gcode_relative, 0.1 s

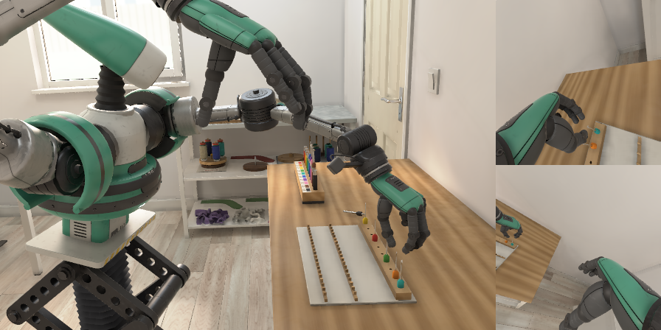R 482 -388 434, 0 0 -100, 100 0 0, 96, tips 15 -12 123, 21 106 124, 4 106 125, -13 107 122, -28 104 102. L 689 -50 117, 3 -1 -100, -84 54 -4, 19, tips 15 -30 124, 24 -63 125, 6 -64 125, -10 -40 66, -21 -39 60. Base. Camera 603 -880 522, -24 93 -28, 97 24 -5

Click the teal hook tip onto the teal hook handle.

T2 G91 G1 X-0.2 Y-0.5 Z-3.5 A-0.1 B0.1 C-0.1 S19.0
